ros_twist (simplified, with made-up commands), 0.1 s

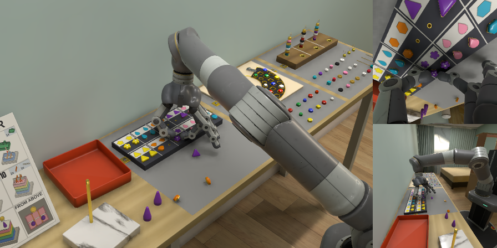R 628 -197 28, -4 21 -98, -95 -30 -3, 12, tips 0 -19 158, 30 113 166, 0 16 160, -30 114 165. Base. Camera 217 899 939, 27 -76 -59, -93 -37 5

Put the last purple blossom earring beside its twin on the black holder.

twist: {linear: {x: 0.000, y: 0.000, z: 0.000}, angular: {x: 0.00, y: 0.00, z: 0.00}}
gripper: {position: 0.012}
thumb: {thumb_x: 0.000, thumb_y: -0.020, thumb_z: 0.000}
index: {index_x: 0.000, index_y: 0.000, index_z: 0.000}
middle: {middle_x: 0.000, middle_y: 0.020, middle_z: 0.000}
ring: {ring_x: 0.000, ring_y: -0.006, ring_z: -0.011}
cmd_vel: {linear: {x: 0.000, y: 0.000}, angular: {z: 0.00}}
